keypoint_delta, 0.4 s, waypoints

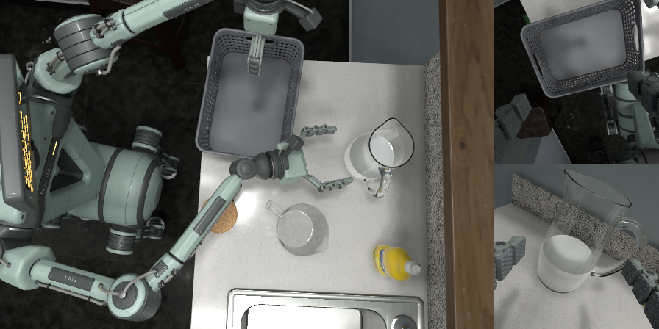R 225 914 155, 95 25 18, 22 -16 -96, 116. L 29 720 343, 0 100 0, -20 0 -98, 116. Camera 1066, 0 99 14, 100 0 0

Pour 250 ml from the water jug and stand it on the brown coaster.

R517507504499493505499507503 L499500500
